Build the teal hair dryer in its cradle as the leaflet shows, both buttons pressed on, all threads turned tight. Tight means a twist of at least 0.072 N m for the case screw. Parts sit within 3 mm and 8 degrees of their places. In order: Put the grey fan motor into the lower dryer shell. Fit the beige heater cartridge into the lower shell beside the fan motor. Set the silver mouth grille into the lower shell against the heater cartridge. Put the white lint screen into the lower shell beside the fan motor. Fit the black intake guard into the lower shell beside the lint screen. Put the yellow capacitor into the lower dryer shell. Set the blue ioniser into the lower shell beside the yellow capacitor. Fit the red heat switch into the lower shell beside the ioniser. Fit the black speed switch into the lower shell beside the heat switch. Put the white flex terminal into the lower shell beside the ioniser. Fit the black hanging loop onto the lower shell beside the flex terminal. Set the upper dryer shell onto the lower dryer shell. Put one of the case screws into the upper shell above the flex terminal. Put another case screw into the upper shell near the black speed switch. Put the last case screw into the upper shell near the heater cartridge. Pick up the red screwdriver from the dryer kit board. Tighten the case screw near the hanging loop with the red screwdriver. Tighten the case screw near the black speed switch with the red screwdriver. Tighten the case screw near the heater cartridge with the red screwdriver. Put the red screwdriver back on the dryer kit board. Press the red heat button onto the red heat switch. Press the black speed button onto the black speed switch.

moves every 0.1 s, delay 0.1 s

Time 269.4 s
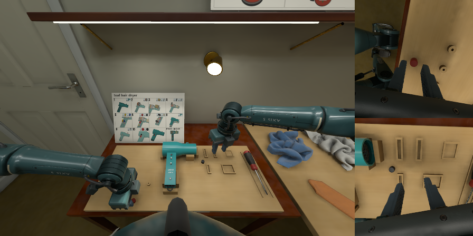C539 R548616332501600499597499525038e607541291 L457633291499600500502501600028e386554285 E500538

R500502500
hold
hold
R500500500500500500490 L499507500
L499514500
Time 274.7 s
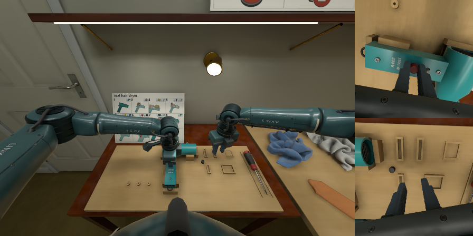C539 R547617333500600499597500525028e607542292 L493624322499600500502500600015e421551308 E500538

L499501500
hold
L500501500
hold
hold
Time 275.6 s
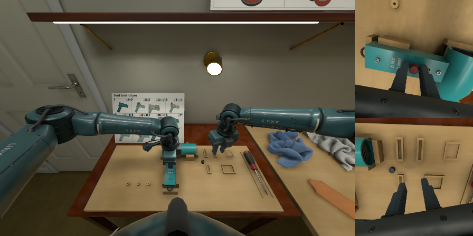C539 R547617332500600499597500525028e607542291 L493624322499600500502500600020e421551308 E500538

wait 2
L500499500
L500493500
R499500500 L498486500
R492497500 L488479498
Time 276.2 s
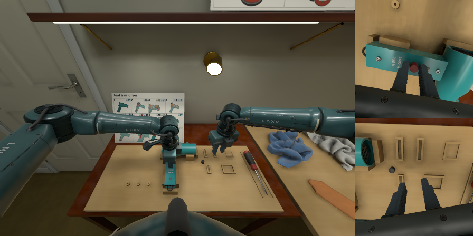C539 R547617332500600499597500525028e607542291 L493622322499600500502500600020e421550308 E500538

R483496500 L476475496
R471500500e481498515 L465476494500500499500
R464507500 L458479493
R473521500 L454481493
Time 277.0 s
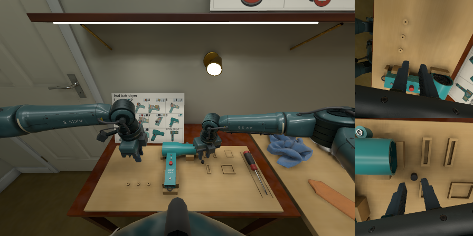C539 R532629332501600499597500525028e595548300 L460603317500600500501500600020e392541293 E500538

R501511500 L455483492e469492463
R501506500 L459486494e474493465
R500502500 L466492495
L480501497
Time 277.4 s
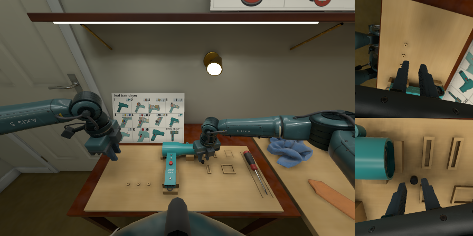C539 R533632332500600499597500525028e594550300 L440596314500600500501500600020e376537274 E500538

L493507499
L499507500
hold
hold
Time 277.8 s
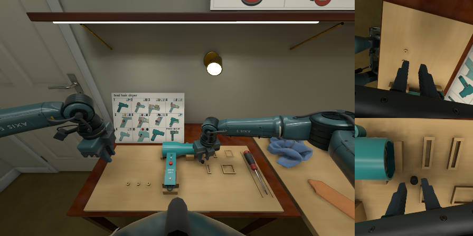C539 R533632332500600499597500525028e594550300 L438598314500600500501500600020e375538272 E500538

hold
R500507500
R501514500
R501515500
R500511500
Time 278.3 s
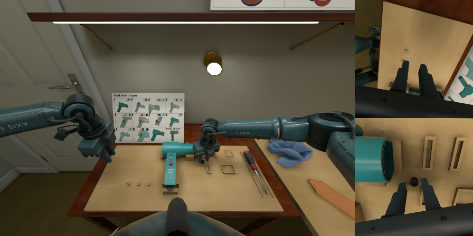C539 R533635332500600499597500525028e594552300 L438598314500600500501500600020e375538272 E500538

R500506500
hold
hold
hold
R500500500500500500472
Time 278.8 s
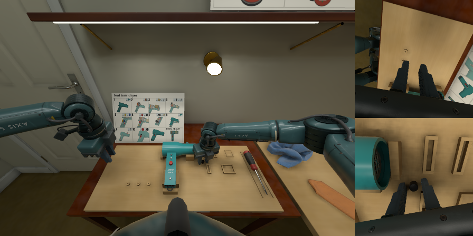C539 R533638332500600499597500525028e593553300 L438598314500600500501500600020e375538272 E500538

hold
hold
hold
hold
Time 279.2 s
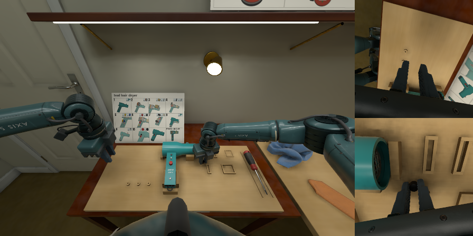C539 R533638332500600499597500525015e593553300 L438598314500600500501500600020e375538272 E500538

hold
R500497500
R500491500
R500482500
R500473500e504483500
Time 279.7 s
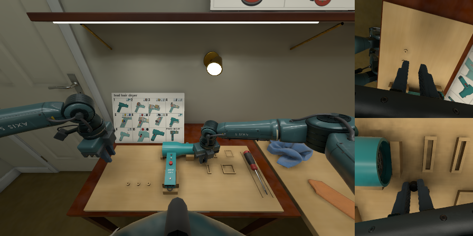C539 R533634332500600499597500525015e594551300 L438598314500600500501500600020e375538272 E500538

R500464500
R499457499500499500500
R490459498500497500500
R474469497499494500500
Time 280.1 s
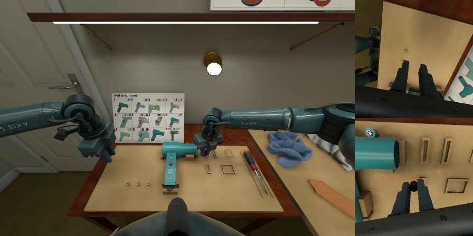C539 R532619332500600500597500526015e596544299 L438598314500600500501500600020e375538272 E500538

R460482496499492499500
R454493495500492500500
R452498494500492500500
R452499494500492500500
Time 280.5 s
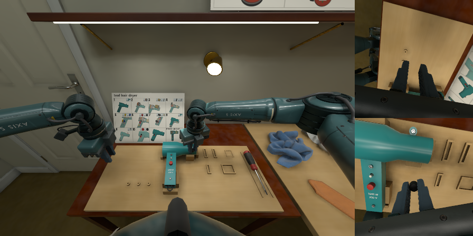C539 R515613331501600499593499537015e585541304 L438598314500600500501500600020e375538272 E500538

R454500495501492501500e459499510
R459502495501492501500
R470505497500494501500
R484509498500497500500
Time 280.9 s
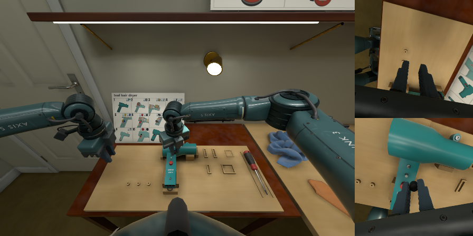C539 R495613328501600499588500548015e565542309 L438598314500600500501500600020e375538272 E500538

R494511500 L500500500
R499512500
R501509500
hold
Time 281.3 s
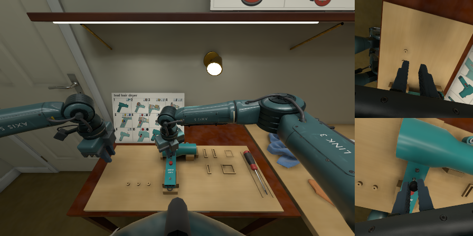C539 R493618328501600500587499549015e563544310 L438598314500600500501500600020e375538272 E500538

hold
R500500500
hold
R500502500
R500505500
R500507500
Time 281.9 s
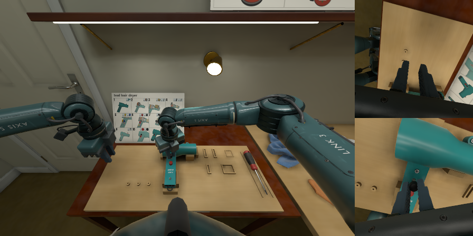C539 R493619328501600500587499549015e563545310 L438598314500600500501500600020e375538272 E500538

R500507500
R500506500
R500506500
R500506500
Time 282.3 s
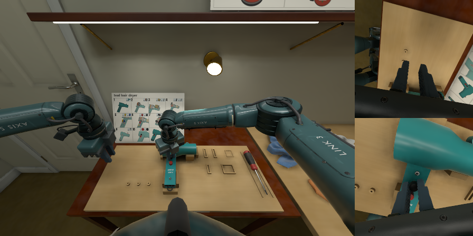C539 R493621328501600500587499549015e563546309 L438598314500600500501500600020e375538272 E500538

R500506500
R500505500
R500506500
R500508500
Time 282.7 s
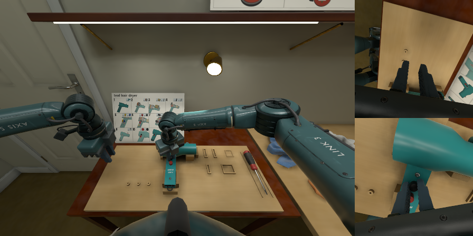C539 R493623328501600500587499549015e563547310 L438598314500600500501500600020e375538272 E500538

hold
R500505500
R500502500
R500500500
hold
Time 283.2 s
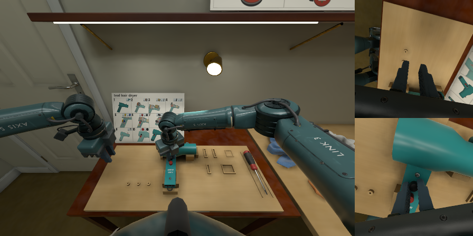C539 R493623328501600500587499549015e563547310 L438598314500600500501500600020e375538272 E500538

hold
R500500500500500500510
R500500500500500500505
hold
hold
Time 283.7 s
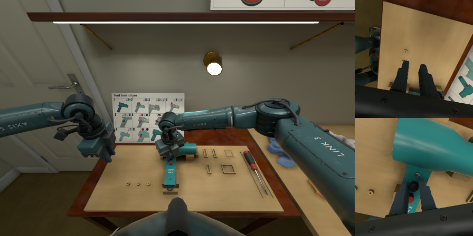C539 R493623328501600500587499549025e563547309 L438598314500600500501500600020e375538272 E500538

hold
hold
hold
hold
R500496500
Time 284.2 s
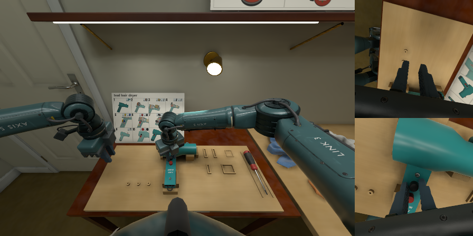C539 R493623328501600500587499549020e563547309 L438598314500600500501500600020e375538272 E500538

R500490500
R503479500
R506467500
R517464500
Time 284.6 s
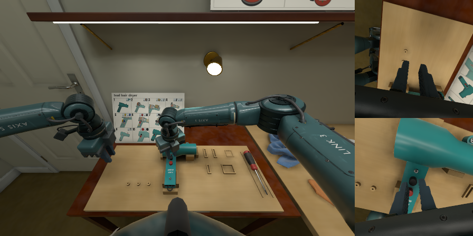C539 R495614328501600500587499549020e565542309 L438598314500600500501500600020e375538272 E500538

R532470500
R543477500
R547483500
R542488500
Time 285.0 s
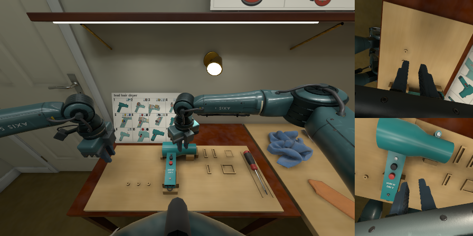C539 R511603328501600500587499549020e582536305 L438598314500600500501500600020e375538272 E500538

R532491500
R519495500
R508498500
hold
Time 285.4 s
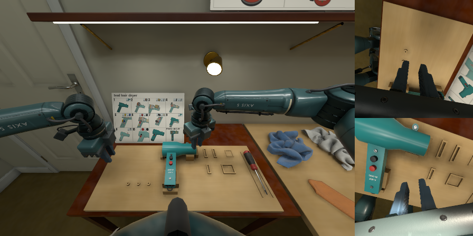C539 R521601328501600500587499549020e590535302 L438598314500600500501500600020e375538272 E500538

hold
hold
hold
hold
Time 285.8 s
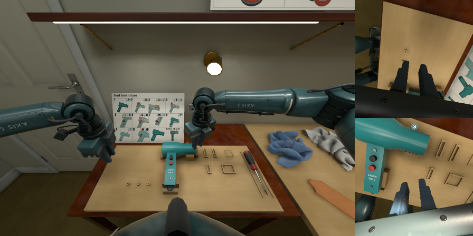C539 R521601328501600500587499549020e590535302 L438598314500600500501500600020e375538272 E500538

hold
hold
hold
hold
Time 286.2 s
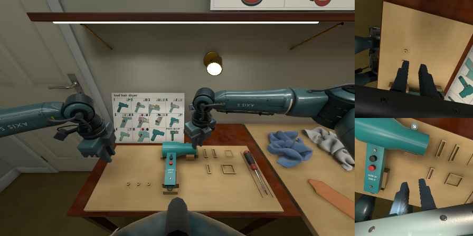C539 R521601328501600500587499549020e590535302 L438598314500600500501500600020e375538272 E500538

done
